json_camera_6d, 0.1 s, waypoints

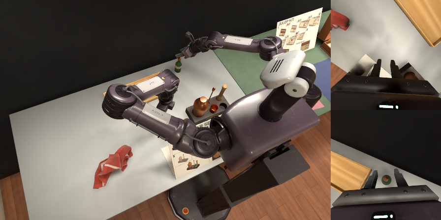R 91 -358 1443, -58 2 81, 56 -71 42, 47. L -8 10 1199, -6 48 88, 41 -79 46, 26. Base. Camera 1260, 6 -47 -88
{"right": {"position": [0.091, -0.358, 1.443], "rotation": [-0.589, -0.702, -0.400, 0.562, -0.712, 0.421], "gripper": 0.047}, "left": {"position": [-0.008, 0.010, 1.199], "rotation": [-0.912, -0.384, 0.143, 0.405, -0.791, 0.458], "gripper": 0.026}, "base": [0.000, 0.000, 0.000]}

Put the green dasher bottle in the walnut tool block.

{"right": {"position": [0.091, -0.352, 1.455], "rotation": [-0.588, -0.702, -0.403, 0.564, -0.712, 0.419], "gripper": 0.047}, "left": {"position": [-0.006, 0.010, 1.199], "rotation": [-0.913, -0.380, 0.150, 0.405, -0.793, 0.456], "gripper": 0.026}, "base": [0.000, 0.000, 0.000]}
